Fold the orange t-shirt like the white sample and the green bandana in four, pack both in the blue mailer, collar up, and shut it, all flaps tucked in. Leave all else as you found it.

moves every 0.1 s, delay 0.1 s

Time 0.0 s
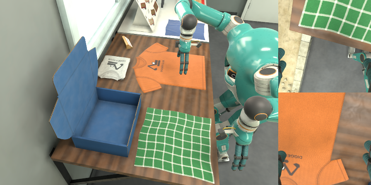C546 R562668472500600500502500400126t500425646i512574647m488574647e569622545 L592671346500600499497501600126t500575645i512426647m488426647e666618346

hold
B498499494
B494496480
B489493462
B485491448
B483490442
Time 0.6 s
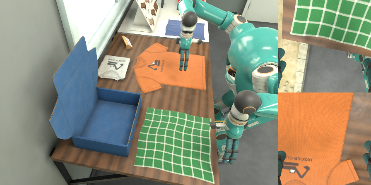C546 R565668483500600500494500400126t500425646i512574647m488574647e576622552 L585671354500600500504500600126t500575645i512426647m488426647e661618348

B484491446
B487493458
B493496476
hold
hold
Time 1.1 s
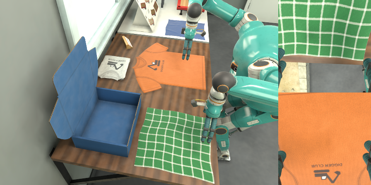C546 R574668503499600500479499402126t500425646i512574647m488574647e597622572 L575670373500600499519501598126t500575645i512426647m488426647e646618356

hold
hold
hold
hold
hold
R499500501 L498500502500499500500
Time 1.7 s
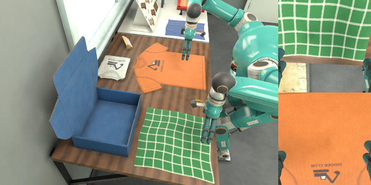C546 R573668502500600500479500402126t500425646i512574647m488574647e597622572 L575671372500600499519501598126t500575645i512426647m488426647e646618355

R498500502500499500500t500501500 L496500505500498500500t500499500i500501500m500501500
R496500504500498500500t500504501i500497501m500497501 L492500508500497500500t500496501i500504501m500504501
R494500505500497500500t500502500i500498500m500498500 L489500511500496500500t500498500i500502500m500502500
R492501506500495500500t500506502i500495502m500495502 L486500514500494500500t500494502i500505501m500505501
R491501508500495500500t500501499i500498499m500498499 L483500518500492500500t500499499i500502499m500502499
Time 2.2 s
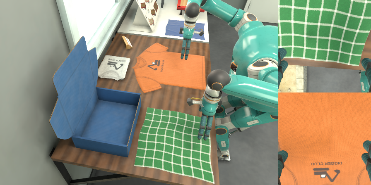C546 R571668504500600500483500401126t500428646i512571647m488571647e597622572 L571671376500600499514501599126t500572646i512429647m488429647e642619355

R489501510500494500500t500505501i500497501m500497501 L479501521500491500500t500493502i500505502m500505502
R487501511500493500500t500513503i500490502m500490502 L476501524500490500500t500500499i500501499m500501499
R486502512500492500500t500501500i500500499m500500499 L475500526500489500500t500495501i500504501m500504501
R486502512500492500500t500508501i500493501m500493501 L475500527500488500500t500488503i500510502m500510502
R486502512500492500500t500495497i500503498m500503498 L475500528500488500500t500499500i500501500m500501500
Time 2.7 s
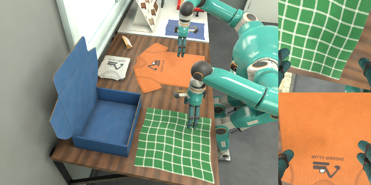C546 R565669510500600500496500400112t500436648i512565648m488565648e597625575 L559671388500600499495501600115t500566647i512434648m488434648e626623356

R486502512500492500500t500502500i500498500m500498500 L476500528501489500500t500491501i500507501m500507501
R486502511500492500500t500514501i500488501m500488501 L476500527500489500500t500505497i500497498m500497498
R486502511500492500500t500501499i500498499m500498499 L477501526500488500500t500499500i500501500m500501500
R487503511500492501500i500502499m500502499 L478501527500488501500t500486500i500511501m500511501
R487503512500492501500t500503499i500498500m500498500 L478500527500488501500t500498499i500501499m500501499
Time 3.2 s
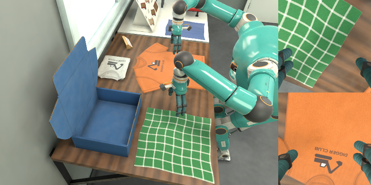C546 R557670516500600500511500401099t500443647i512559648m488559648e597627576 L546671403501600500473500596107t500562647i512438648m488438648e605632362

R487502511500492500500t500499499i500500499m500500499e501500501 L479500526500489500500t500502498i500500498m500500498e471507519
R487502511500493500500t500507500i500494500m500494500 L480500525500489500500t500499499i500499499m500499499
R487503511501493500500t500498499i500501499m500501499 L481500525500488500500t500483500i500512501m500511501
R488503511501492500500t500505500i500498500m500498500 L482501525500488500500t500499500i500499500m500499500
R488503510500492500500t500516500i500489501m500489501 L482501525500489500500t500496500i500505500m500505500
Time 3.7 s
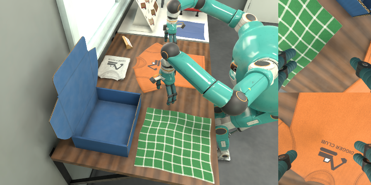C546 R550671522500600500525500403097t500443646i512558647m488558647e597628577 L534671417501600500453500588085t500548647i512447648m488447648e590636372

R488503510500492501500t500501499i500497499m500497499 L483500525500489501500t500507498i500498498m500499498e482497521
R488504510500492501500t500498500i500500499m500500499 L484501525500488501500t500499499i500502499m500502499e485494520
R488504510500492500500t500504500i500495500m500495500 L485500524500488501500t500487499i500511500m500510500
R488504510500492500500t500498500i500499500m500499500 L486501524500488500500t500498500i500502500m500502500e486498521
R488503510500492500500t500504500i500494500m500494500 L487501524500488500500t500493500i500506500m500507500e488493521
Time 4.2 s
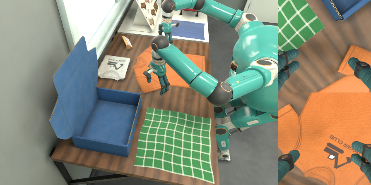C546 R544673528500600500540500408083t500451646i512551647m488551647e597630577 L525672430500600500434500576077t500546646i512452647m488451647e580636384

R489503510500492500500t500513498i500487499m500487499 L488500524500488501500t500507499i500497499m500498499
R490503510500493500500t500502500i500498500m500498500 L489500523500488501500t500503500i500500499m500500499
R489504509500493500500t500511499i500492500m500492500 L490502523500488500500i500499500
R489504509500494501500t500494500i500504500m500504500 L490503523500488500500i500501500m500501500
R489505509500494501500 L490504522500487500500t500495499i500504500m500504500
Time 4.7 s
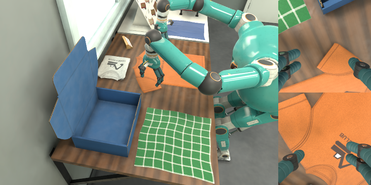C546 R537675533501600500552500415067t500459646i512543647m488543647e596632576 L519672443501600500419501559080t500549646i512452646m488452646e573635396

R489505510500494500500t500495500i500503500m500503500 L490504522500487500500t500497499i500503500m500503500
R490505509500494500500 L490505523500487501500t500492499i500506500m500506500
R490505509500494500500 L491505523500487501500t500499500i500502500m500502500
R490506509500493500500t500506500i500496500m500496500 L491506522500487500500t500495500i500506500m500506500
R490506509500494500500t500503500i500497500m500497500 L492507522500487500500t500500501i500501500m500501500
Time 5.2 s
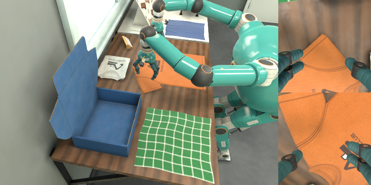C546 R532678538501600500562499421074t500454646i512546647m488546647e595634575 L514675455500600500407500537070t500544645i512457646m488457646e569635408

R490506509501494501500t500507500i500494500m500494500 L492508522500487500500i500501500
R491506508501494501500t500516498i500487499m500487499 L493508521500487501500t500499500i500501500m500501500
R491506508500494500500t500503500i500498500m500498500 L493508521500487501500
R491507508500494500500t500506499i500494499m500494499 L494509521500487500500t500497500i500503500m500503500
R491507508500493500500t500493500i500503500m500503500 L494509521500487500500t500494500i500505500m500505500
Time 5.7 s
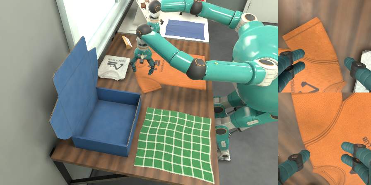C546 R527681543500600500570500429054t500466645i512537647m488537647e594636573 L510679467500600500401500513065t500542645i512459647m488459646e566637420

R491507509500493500500t500497500i500501500m500501500 L495509521500487500500t500497500i500503500m500503500
R491507508500494500500i500501500m500501500 L496509520500488501500t500494499i500505500m500505500
R492507507500495501500t500500501i500499500m500499500 L497509519500488501500t500490498i500508499m500508499
R493506506500495501500t500501500 L497508517500489500500t500497500i500502500m500502500
R494504505500496500500t500501500i500500501m500500501 L498507515501491500500t500502500
